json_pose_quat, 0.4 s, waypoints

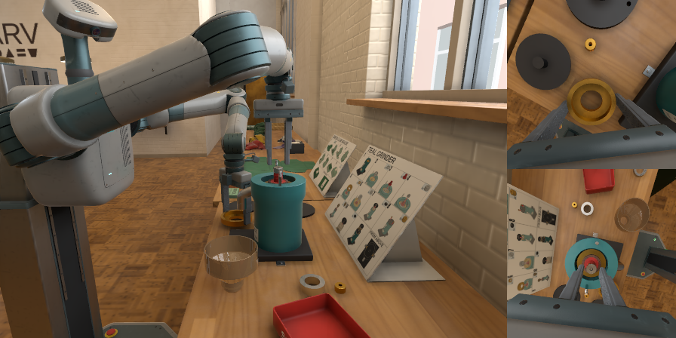R 571 8 267, 0 0 -100, -100 -7 0, 37. L 436 185 29, 0 0 -100, 65 -76 0, 111. Base. Camera 508 -823 449, -1 97 -24, 100 0 -2
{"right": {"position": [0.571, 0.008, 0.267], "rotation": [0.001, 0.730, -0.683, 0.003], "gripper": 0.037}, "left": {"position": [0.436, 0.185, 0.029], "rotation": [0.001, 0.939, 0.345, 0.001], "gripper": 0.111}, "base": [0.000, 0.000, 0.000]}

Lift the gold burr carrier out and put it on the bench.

{"right": {"position": [0.571, 0.008, 0.246], "rotation": [0.002, 0.742, -0.670, 0.002], "gripper": 0.016}, "left": {"position": [0.437, 0.184, 0.023], "rotation": [0.001, 0.939, 0.345, 0.002], "gripper": 0.126}}
